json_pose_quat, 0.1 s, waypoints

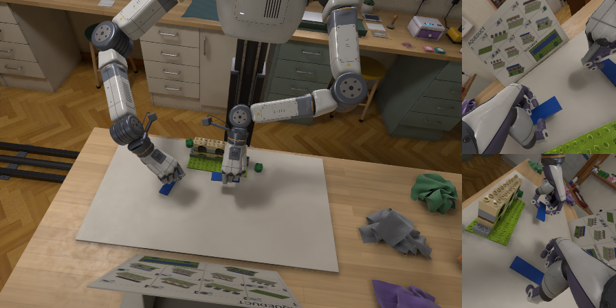R 527 -236 55, -1 0 -100, 27 96 0, 39, tips 15 6 122, 16 77 110, 6 44 75, -9 40 66, -21 39 59. L 513 -40 69, 0 -2 -100, -100 0 0, 16, tips 17 -26 106, 18 -68 108, 6 -45 64, -10 -41 58, -22 -41 52. Base. Camera 1040 -44 851, -63 1 -78, -9 99 9
{"right": {"position": [0.527, -0.236, 0.055], "rotation": [0.003, -0.137, -0.991, 0.002], "gripper": 0.039, "thumb": [0.015, 0.006, 0.122], "index": [0.016, 0.077, 0.110], "middle": [0.006, 0.044, 0.075], "ring": [-0.009, 0.040, 0.066], "little": [-0.021, 0.039, 0.059]}, "left": {"position": [0.513, -0.040, 0.069], "rotation": [0.009, 0.708, -0.706, 0.007], "gripper": 0.016, "thumb": [0.017, -0.026, 0.106], "index": [0.018, -0.068, 0.108], "middle": [0.006, -0.045, 0.064], "ring": [-0.010, -0.041, 0.058], "little": [-0.022, -0.041, 0.052]}, "base": [0.000, 0.000, 0.000]}

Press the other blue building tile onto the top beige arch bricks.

{"right": {"position": [0.527, -0.236, 0.044], "gripper": 0.030, "thumb": [0.016, 0.016, 0.107], "index": [0.016, 0.075, 0.108], "middle": [0.007, 0.043, 0.075], "ring": [-0.010, 0.040, 0.065], "little": [-0.020, 0.039, 0.058]}, "left": {"position": [0.471, -0.068, 0.094], "rotation": [0.001, 0.710, -0.704, 0.001], "gripper": 0.000, "thumb": [0.017, -0.029, 0.105], "index": [0.018, -0.064, 0.106], "little": [-0.021, -0.041, 0.053]}}
